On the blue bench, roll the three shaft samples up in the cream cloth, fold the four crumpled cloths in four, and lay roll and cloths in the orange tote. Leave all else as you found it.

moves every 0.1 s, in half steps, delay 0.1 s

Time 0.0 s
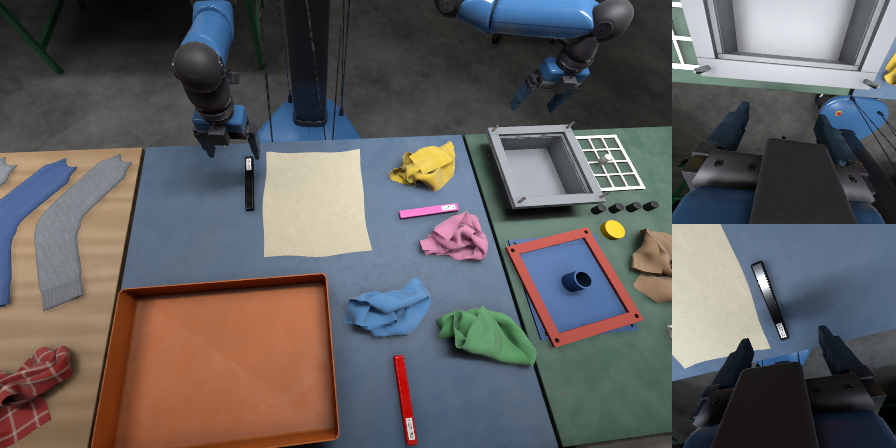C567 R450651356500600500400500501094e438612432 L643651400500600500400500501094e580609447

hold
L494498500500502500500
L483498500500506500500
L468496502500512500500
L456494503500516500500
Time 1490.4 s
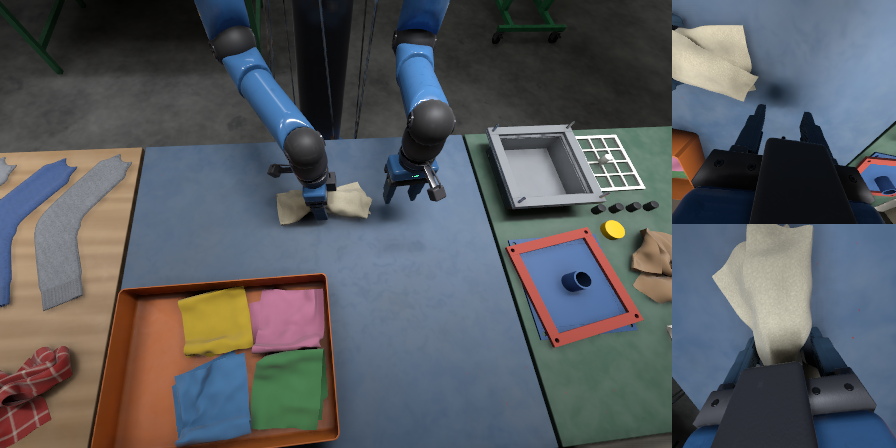C567 R502675336516599500501500400072e451618404 L547658333501600491599501516051e553619415

hold
hold
R500496500
R500490500
R500484500
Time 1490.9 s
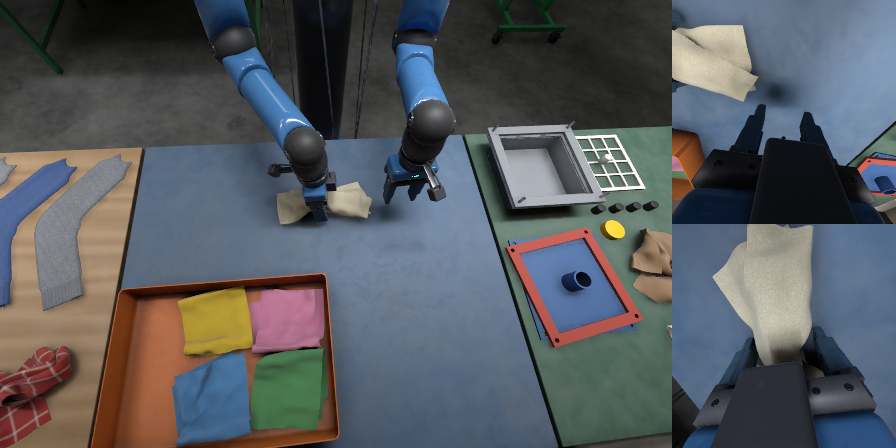C567 R502674336516599500501500400080e451618404 L547658333501600491599501516051e553619415

R500480500
R500478500
R501478502501500502500
R501476502500500504500
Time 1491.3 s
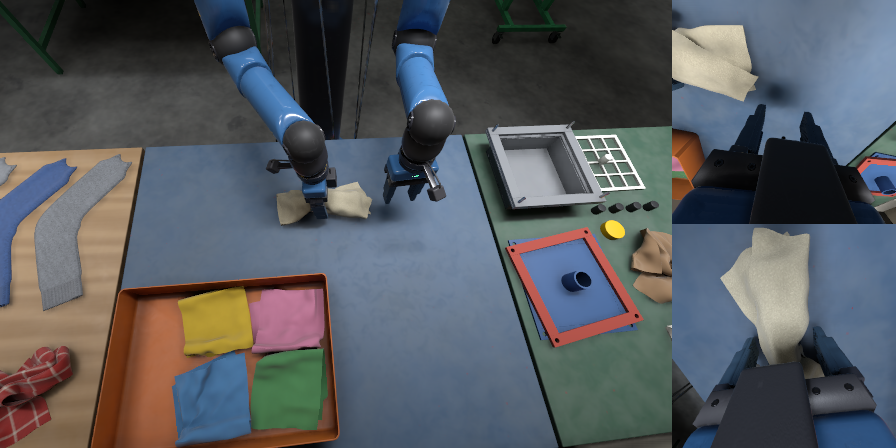C567 R502670336516599500501500400080e451618404 L547658333501600491599501516051e553619415

R501476502500500504500
R499478503500500504500
R499480503500500504500
R501484502501500504500
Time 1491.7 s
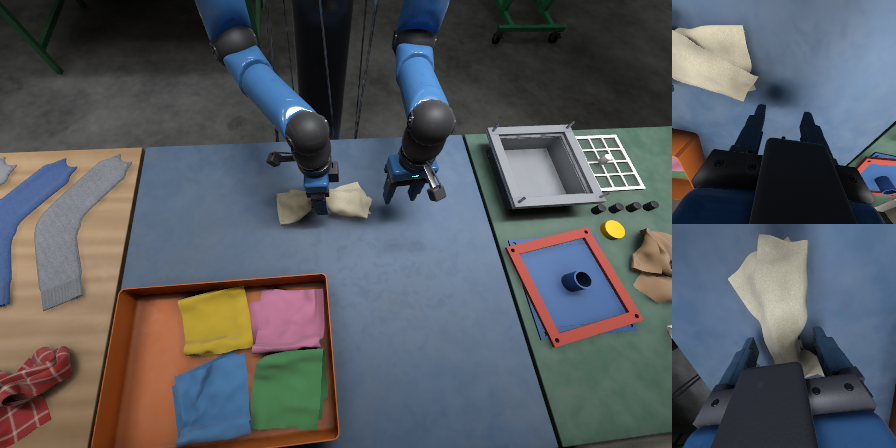C567 R502665337512599500501500400080e452618404 L547658333501600491599501516051e553619415

R501488502501500504500
hold
hold
hold
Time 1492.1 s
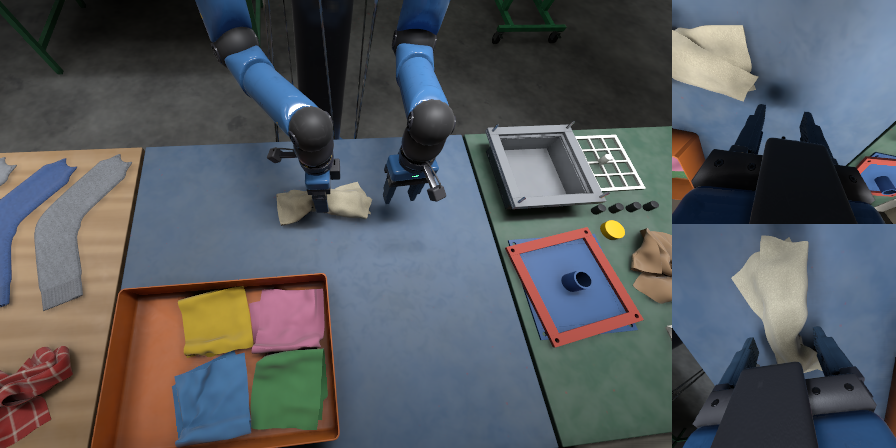C567 R502663337510599500501500400080e453618403 L547658333501600491599501516051e553619415

R499502498500500504490
R497504497499500509480
R495506498499500509500
R495508498500500506476
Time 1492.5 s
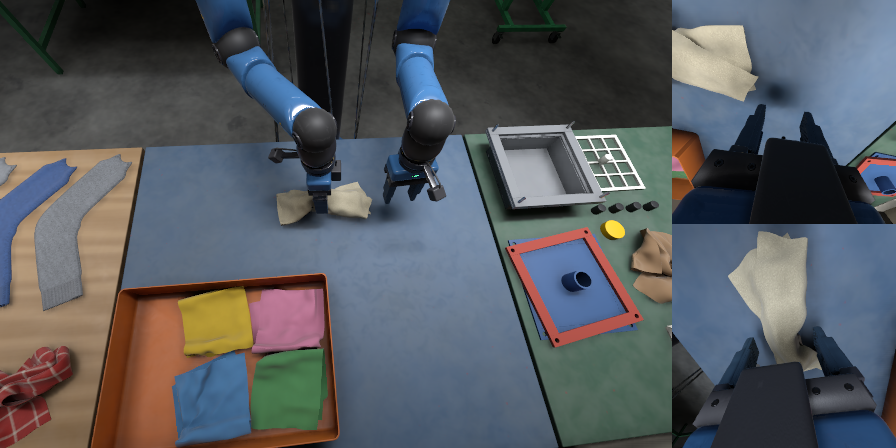C567 R501664337505600500501500400080e454617402 L547658333501600491599501516051e553619415

R495510498500500504500
R497508499
R498506501
hold
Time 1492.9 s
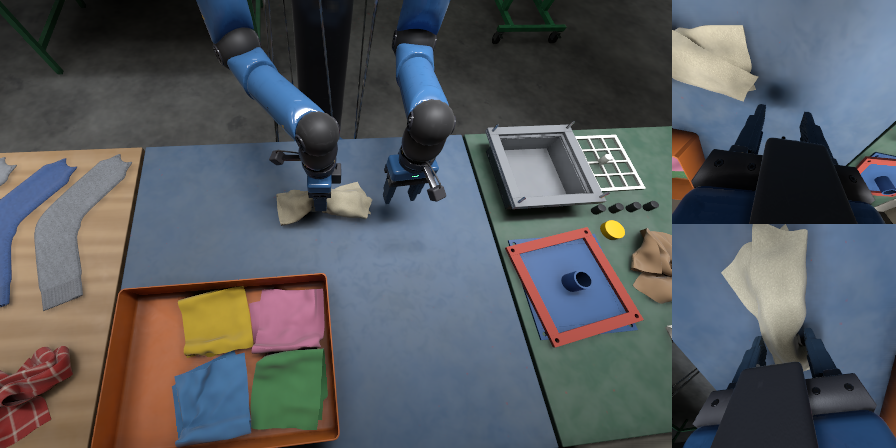C567 R501666336503600500501500400056e454617402 L547658333501600491599501516051e553619415

hold
hold
R500498500500500500492
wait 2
R500500500
hold
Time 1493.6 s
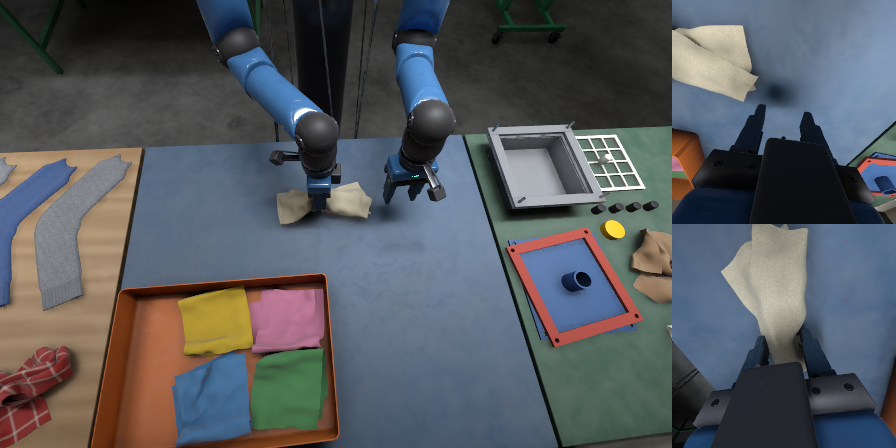C567 R501666336503600500501500400048e454617402 L547658333501600491599501516051e553619415

hold
R500500500500500500491
hold
hold
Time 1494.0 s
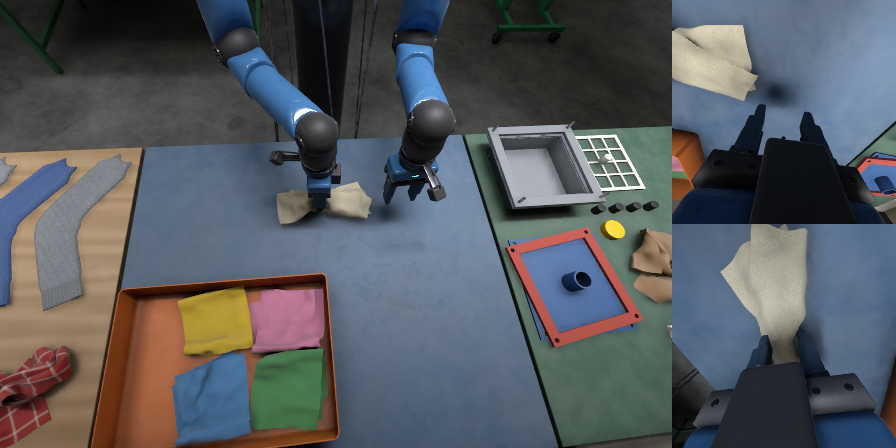C567 R501666336503600500501500400039e454617402 L547658333501600491599501516051e553619415

hold
R500498500500500500490
R500498500500500500490
hold
R500500500
R500500500500500500490
R500500500500500500490
R500500500500500500490
hold
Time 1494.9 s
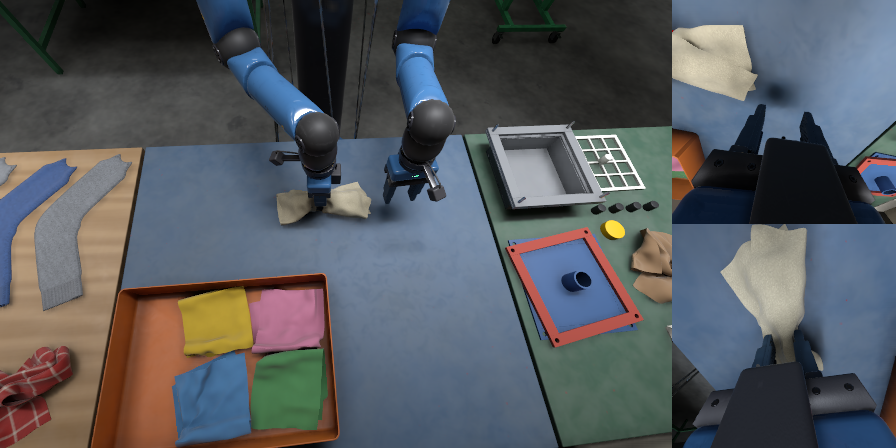C567 R501666336503600500501500400029e454617402 L547658333501600491599501516051e553619415

hold
R500498500500500500503
R500498500500500500491
hold
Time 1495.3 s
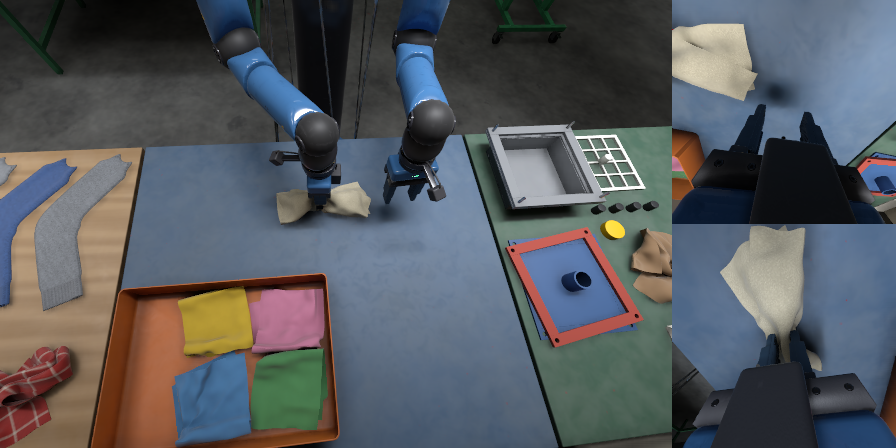C567 R501666336503600500501500400019e454617401 L547658333501600491599501516051e553619415

hold
R500500500500500500490
hold
hold
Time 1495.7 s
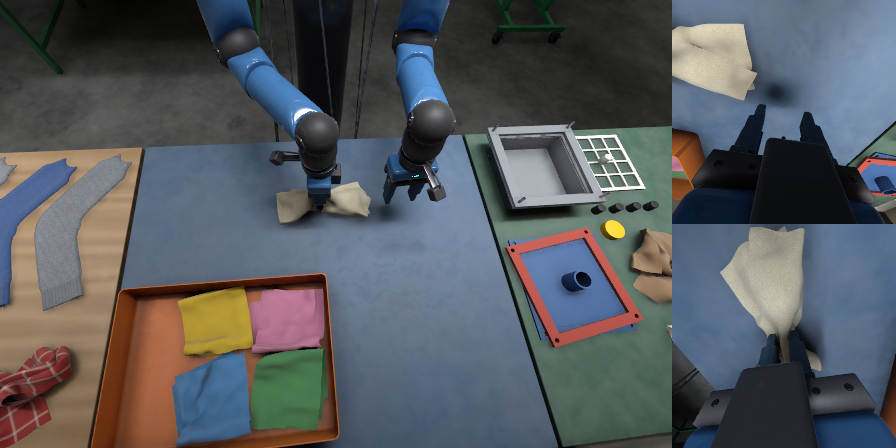C567 R501666336503600500501500400011e454617401 L547658333501600491599501516051e553619415

hold
hold
R500500500500500500494
R500500500500500500494
R500498500500500500494
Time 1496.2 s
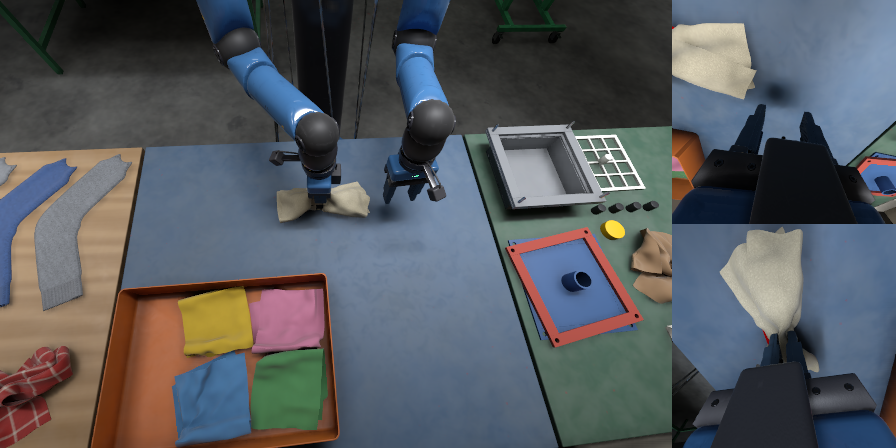C567 R501666336503600500501500400012e454617401 L547658333501600491599501516051e553619415

hold
hold
hold
hold
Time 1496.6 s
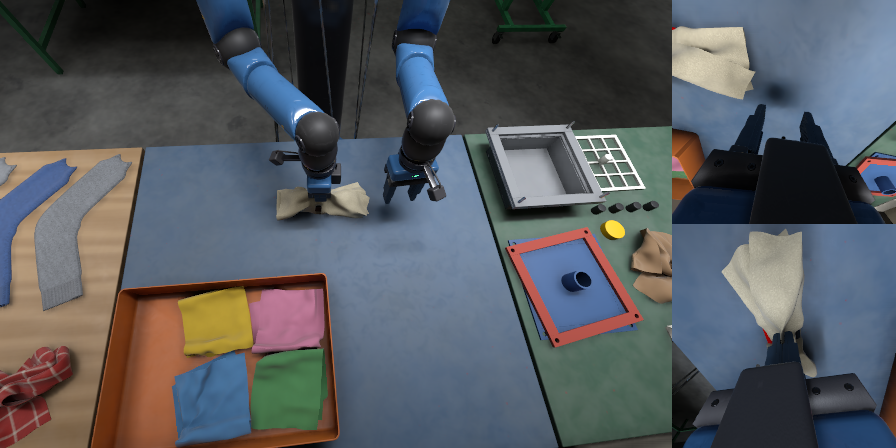C567 R501665336503600500501500400004e454617401 L547658333501600491599501516051e553619415

hold
hold
hold
R500500500
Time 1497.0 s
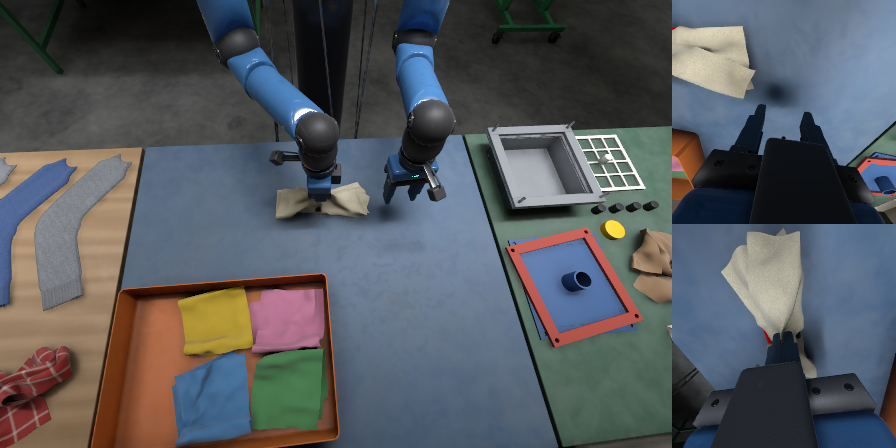C567 R501665336503600500501500400004e454617401 L547658333501600491599501516051e553619415

hold
hold
hold
R500500500
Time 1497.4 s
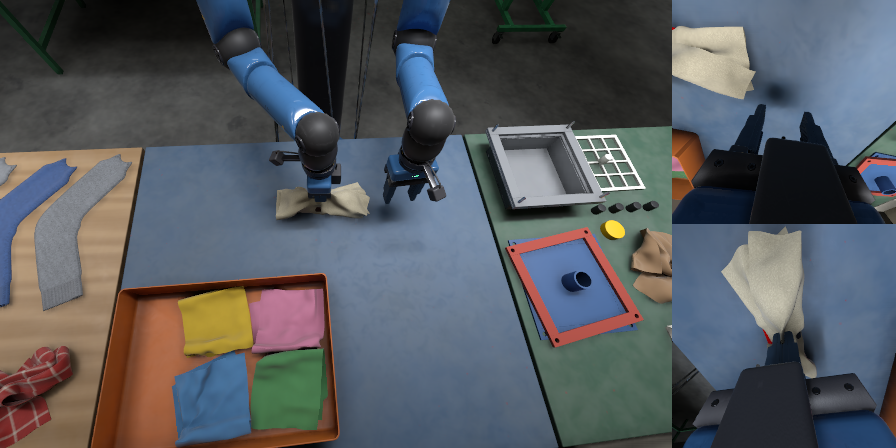C567 R501665336503600500501500400004e454617401 L547658333501600491599501516051e553619415

hold
hold
hold
hold
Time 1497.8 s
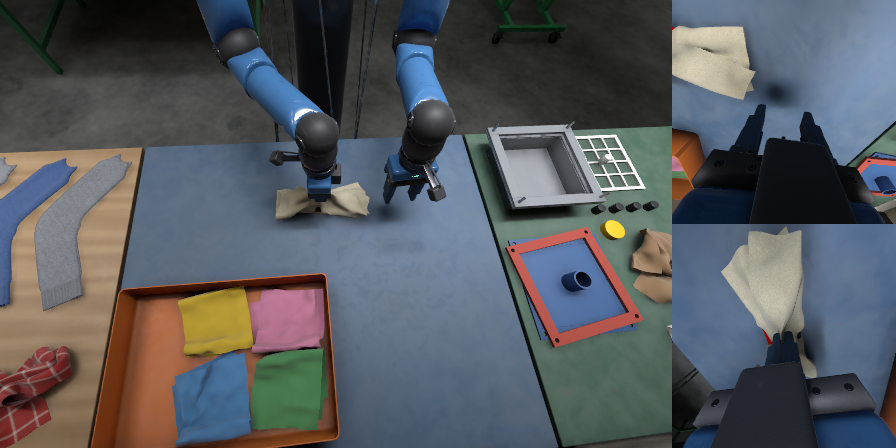C567 R501666336503600500501500400003e454617401 L547658333501600491599501516051e553619415

hold
hold
hold
hold
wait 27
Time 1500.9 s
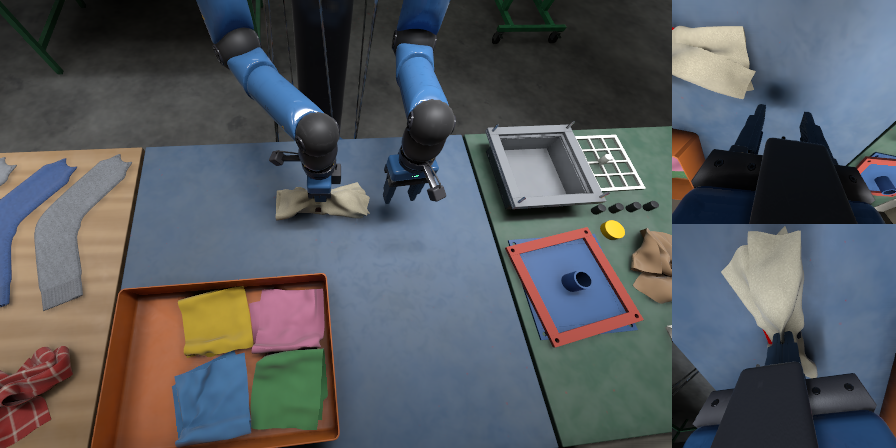C567 R501666336503600500501500400003e454617401 L547658333501600491599501516051e553619415

hold
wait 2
R499500498
hold
hold
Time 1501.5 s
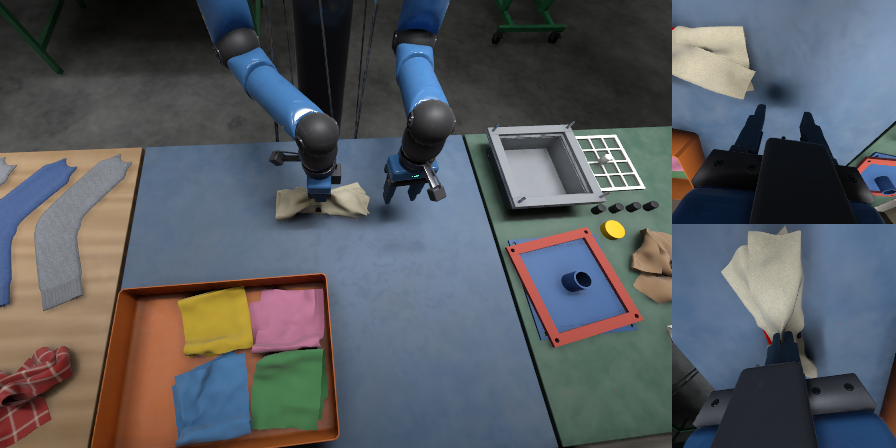C567 R501666336503600500501500400003e454617401 L547658333501600491599501516051e553619415

hold
hold
R500496500
R501490497
R500484494
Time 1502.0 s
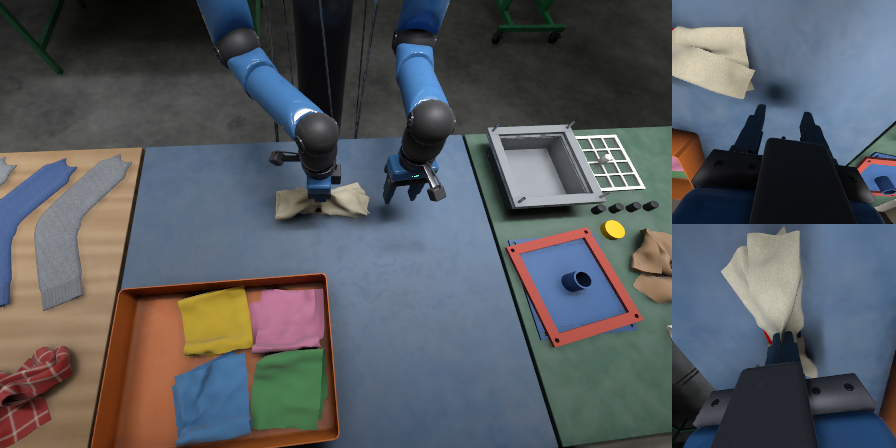C567 R501665336503600500501500400003e454617401 L547658333501600491599501516051e553619415

R499480492
R500478489502500499500
R502478488
R499480487504500500500
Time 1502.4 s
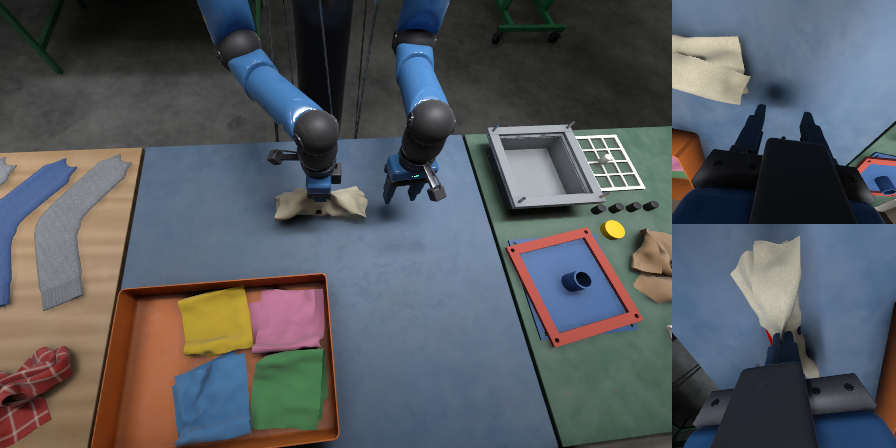C567 R501661333504600501501501400003e455617399 L547658333501600491599501516051e553619415

R500482485506500500500
R500484483506500500500
R498484484507500501500
R500488489
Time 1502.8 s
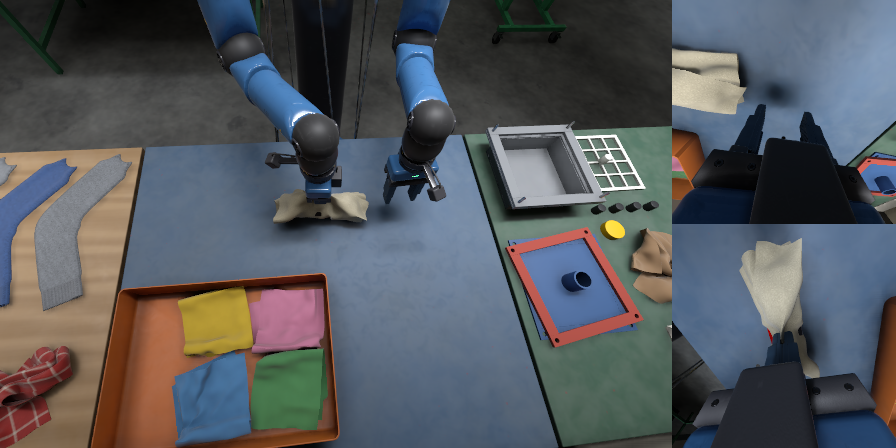C567 R501657330504600505501505400003e457616395 L547658333501600491599501516051e553619415

R501492493502500499500
R501494497502500499500
hold
hold
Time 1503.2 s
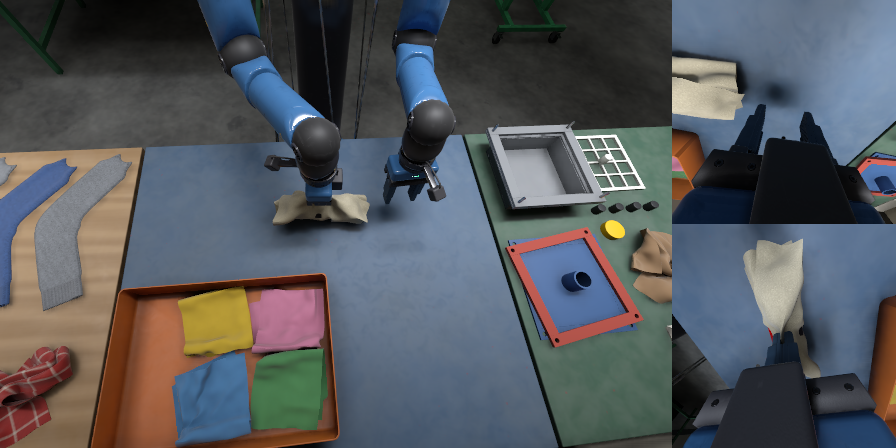C567 R501656329504600507501507400003e459615392 L547658333501600491599501516051e553619415

hold
hold
hold
R499502503
R500506506497500499500
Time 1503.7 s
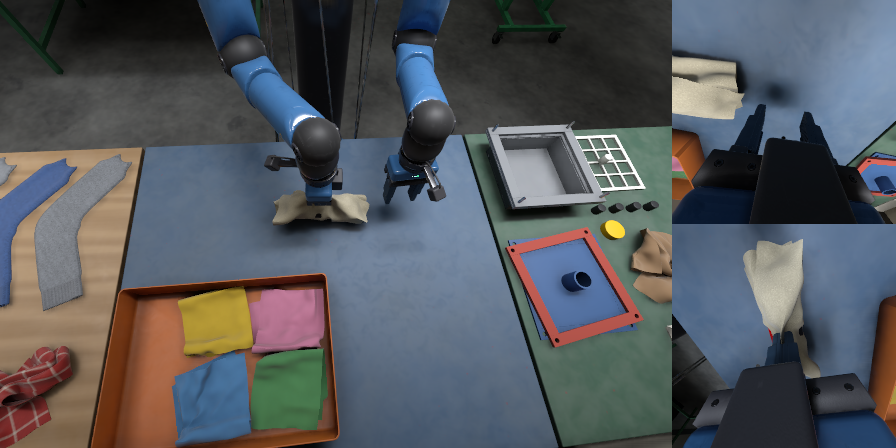C567 R501656329503600507501507400003e459615392 L547658333501600491599501516051e553619415

R500510511496500500500
R500512515494500500500
R500512517494500500500
R501514519494500500500
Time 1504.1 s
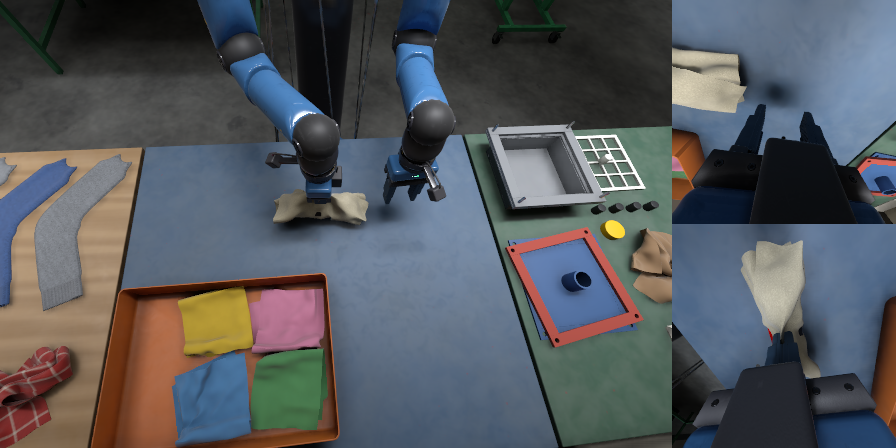C567 R501658331504600503501503400003e457616395 L547658333501600491599501516051e553619415

R500514517494500500500
R500516515
R501518514
R499518513
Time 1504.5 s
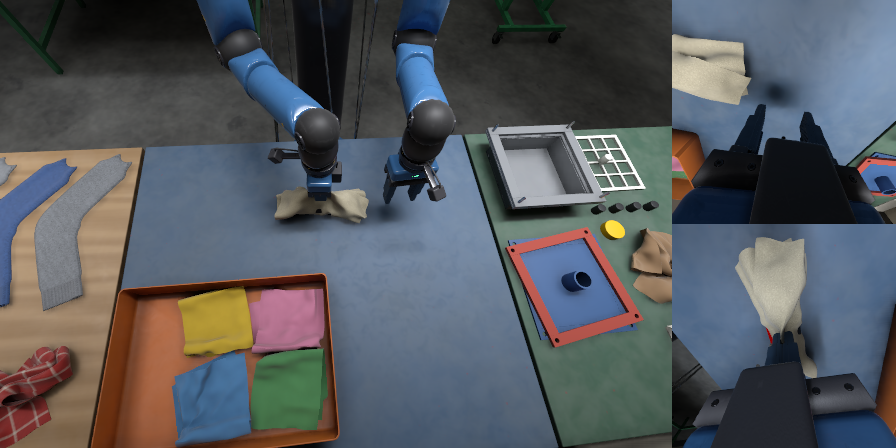C567 R501662335503600500501500400003e455617400 L547658333501600491599501516051e553619415

R499514509
R501510504500500500510
hold
hold
